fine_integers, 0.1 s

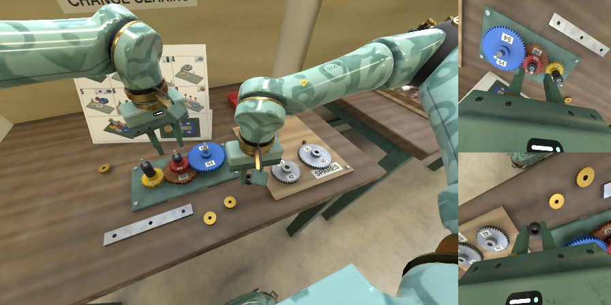R 411 -154 55, -1 0 -100, 16 99 0, 24. L 524 11 127, 0 -1 -100, -23 97 -1, 39. Base. Camera 218 -28 412, 62 -23 -75, -35 -94 0
41101,-15410,5522,-2532,-31234,-3,2357,52365,1106,12679,3617,-31177,101,3887,0,0,0

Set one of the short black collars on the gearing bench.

41063,-15385,2265,-2529,-31259,-30,1798,52829,750,12595,2944,-31313,145,3887,3,-4,-2
